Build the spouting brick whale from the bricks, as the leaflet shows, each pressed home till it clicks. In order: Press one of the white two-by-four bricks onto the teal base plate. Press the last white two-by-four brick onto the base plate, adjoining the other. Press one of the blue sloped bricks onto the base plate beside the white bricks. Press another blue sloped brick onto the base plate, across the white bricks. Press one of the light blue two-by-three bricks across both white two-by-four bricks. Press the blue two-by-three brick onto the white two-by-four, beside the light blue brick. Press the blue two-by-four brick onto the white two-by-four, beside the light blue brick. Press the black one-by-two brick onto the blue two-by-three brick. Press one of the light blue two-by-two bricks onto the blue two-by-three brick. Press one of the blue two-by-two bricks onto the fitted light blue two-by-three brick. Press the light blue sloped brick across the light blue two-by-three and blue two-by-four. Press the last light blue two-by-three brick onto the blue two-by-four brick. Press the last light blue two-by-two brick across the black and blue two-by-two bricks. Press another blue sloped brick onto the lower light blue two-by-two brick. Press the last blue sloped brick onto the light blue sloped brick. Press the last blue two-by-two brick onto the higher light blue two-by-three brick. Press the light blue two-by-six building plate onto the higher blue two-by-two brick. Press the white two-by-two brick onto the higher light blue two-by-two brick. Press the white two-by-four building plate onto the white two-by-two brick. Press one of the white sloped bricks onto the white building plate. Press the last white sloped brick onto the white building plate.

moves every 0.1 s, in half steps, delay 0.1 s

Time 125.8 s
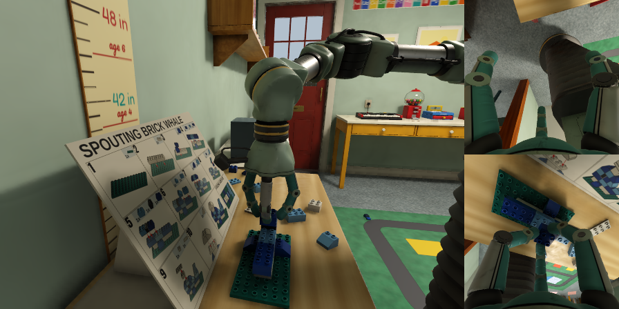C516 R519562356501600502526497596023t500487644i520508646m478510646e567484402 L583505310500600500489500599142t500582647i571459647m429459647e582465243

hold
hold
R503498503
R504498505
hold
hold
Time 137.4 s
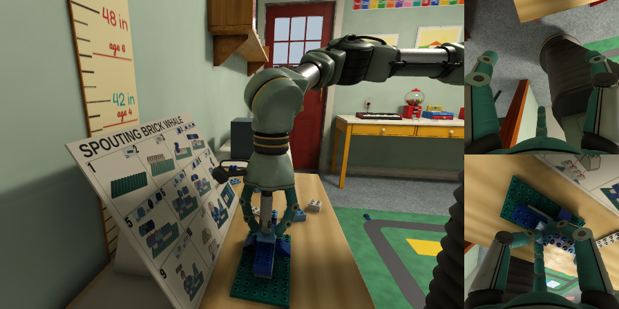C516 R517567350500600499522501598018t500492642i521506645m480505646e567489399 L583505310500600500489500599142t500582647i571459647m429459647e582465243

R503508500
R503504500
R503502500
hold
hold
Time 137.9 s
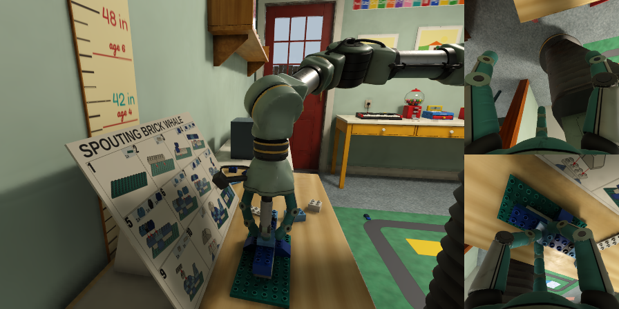C516 R517569351500600499522501598018t500492641i521506646m480505646e567490399 L583505310500600500489500599142t500582647i571459647m429459647e582465243

Rm523498490
hold
R504500502498498501500t500499500
R504502502497500503500
R503504503493500504500
R503506503490500503500
R503508503488500502500t500502499i480494491m520495491
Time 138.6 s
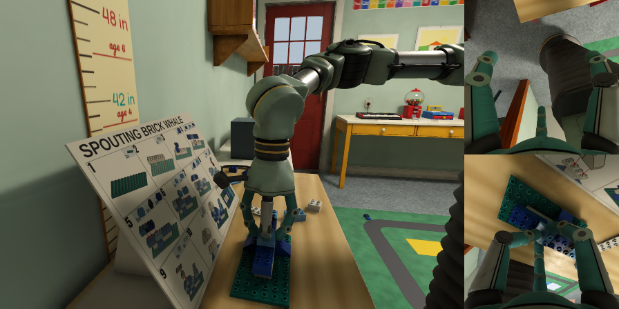C516 R518569351498600496521505598019t500491641i521506645m480506646e567490401 L583505310500600500489500599142t500582647i571459647m429459647e582465243

R503510503488500502500
R503514503490500500500
R503516503493500501500
R503516500i480496492
hold
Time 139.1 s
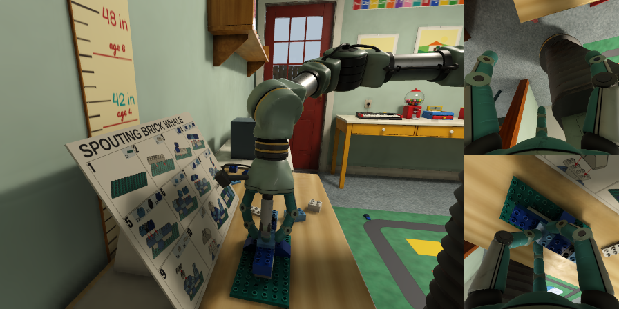C516 R518570351497599490521511597018t500491641i521505645m479504645e567492405 L583505310500600500489500599142t500582647i571459647m429459647e582465243

R503512500
hold
Rm520497491
hold
R503510500i486496494m514496494
R503504500t500501500i495499499m506499499
R503498500t500499500i501500500m499500500
R503496500t500498500i502501500m498501500
Rt500496500i502502500m498502500
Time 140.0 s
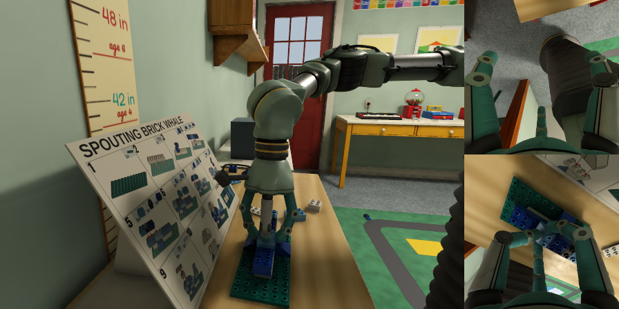C516 R517570351497599489521511597021t500491641i523505645m478504645e567492405 L583505310500600500489500599142t500582647i571459647m429459647e582465243

R503494500t500495501i503503500m497503500
Rt500485504i506508501m494508501
R503490500t500484504i505508501m496508501
R503488500t500486504i502506501m498507501
R503480500t500492502
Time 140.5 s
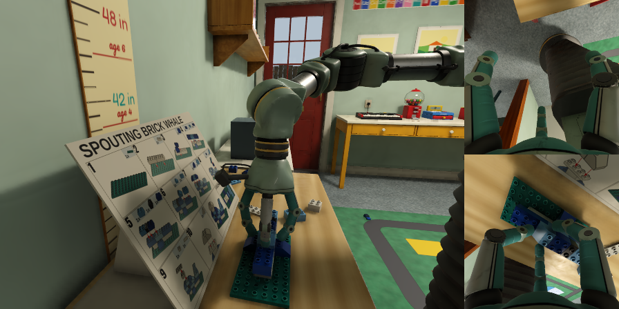C516 R517569351497599489521511597043t500473645i528514646m473513646e567491405 L583505310500600500489500599142t500582647i571459647m429459647e582465243

R504472502i499502500m500502500
R506460508500504500500i499501500
R512454518502512499500t500499500m500501500
R527458545502536496500
R542470574504558492500
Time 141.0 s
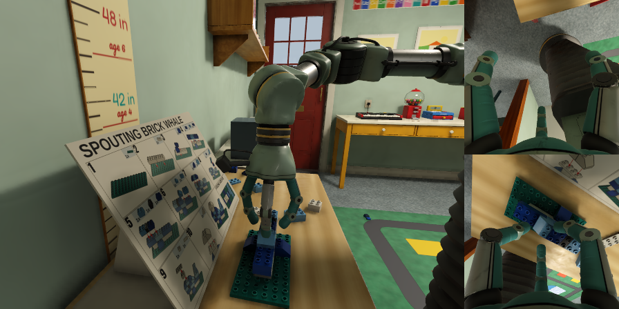C516 R519562353497599490528510595046t500469646i527515646m473515646e568486409 L583505310500600500489500599142t500582647i571459647m429459647e582465243

R556484596505576491500
R559494604506582492500
R561504605506586492500
R559512604506586492500
R560522601506584495500
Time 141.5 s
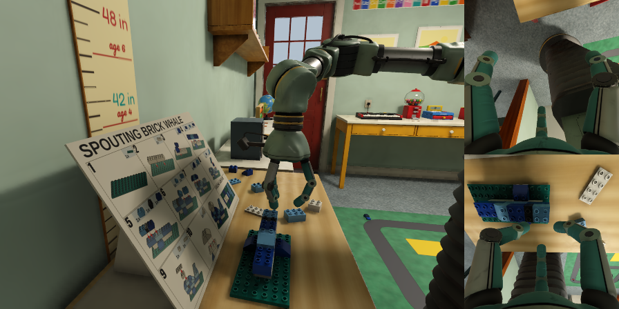C516 R531561375498600495577504563046t500469646i527515646m473515646e575483430 L583505310500600500489500599142t500582647i571459647m429459647e582465243

R557532598506580495500
R550542583506568495500
R539550566505554496500
R526546541504534499500
R515536521503518500500
